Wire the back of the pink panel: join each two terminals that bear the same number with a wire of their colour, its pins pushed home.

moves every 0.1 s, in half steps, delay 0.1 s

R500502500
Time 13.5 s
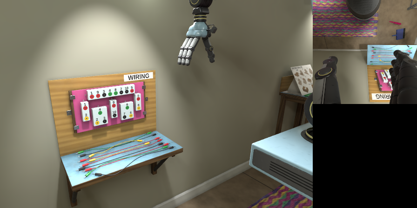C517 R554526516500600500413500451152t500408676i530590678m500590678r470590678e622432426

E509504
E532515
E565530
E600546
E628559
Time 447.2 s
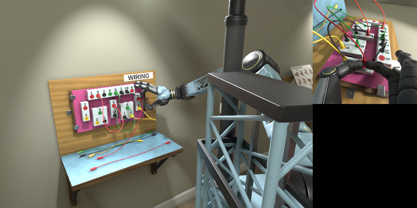C517 R478586553401514503485401491003t500484660i530594676m500510661r470595676e607532462

R498500507
hold
hold
hold
Ri500501500
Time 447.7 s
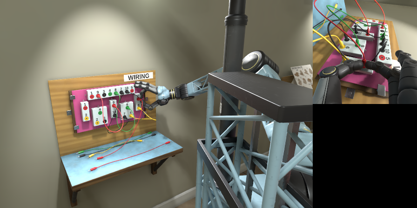C517 R477586553401514503485401491003t500484660i530594676m500510661r470595676e607532462

Rt500513491i500508496m500481487r500508496
Rt500504496i500519490m500495495r500517491
Rt500497498i500522486m500506499r500522487
Rt500496498i500520486m500508499r500519487
Rt500495499i500511490m500509500r500513490
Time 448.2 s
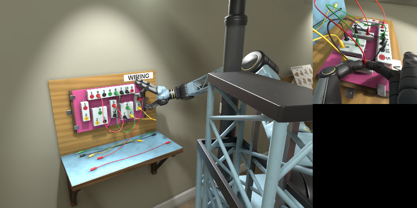C517 R477586554401514503485401491006t500483658i530614666m500512659r470614666e607532462

Rt500497500i500510491m500504500r500509493
Rt500499500i500508493
R502502499i500503497
R503502495i500505496r500501499
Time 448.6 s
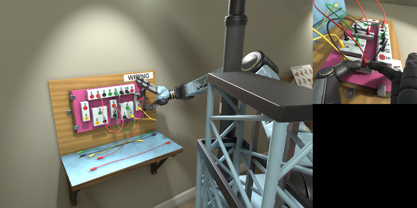C517 R477586554401514503485401491016t500479658i530622660m500519660r470624658e606533462

R502502490i500502498
R503502485
R503506482
R503506479e503496497
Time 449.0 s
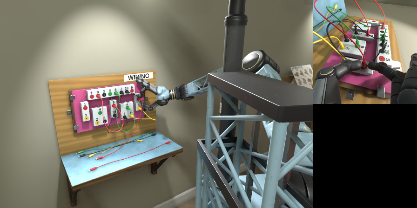C517 R477587552401514503485401491016t500479658i530624657m500518660r470623658e607532462

R505506481
R504504483
R503502487
hold
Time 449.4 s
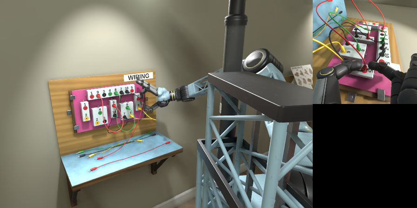C517 R478588548401514503486401491016t500479658i530624657m500518660r470623658e610531461

hold
hold
Rt500503500m500497500
R501502502t500505500m500495500
hold
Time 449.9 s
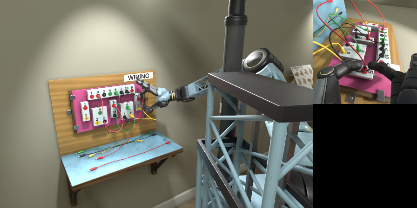C517 R477588548401514503485401491013t500481658i530625657m500517660r470623658e610530460

Rt500504500m500495500
Rt500503500m500495500
Rt500503500m500495500
Rt500504500m500495500
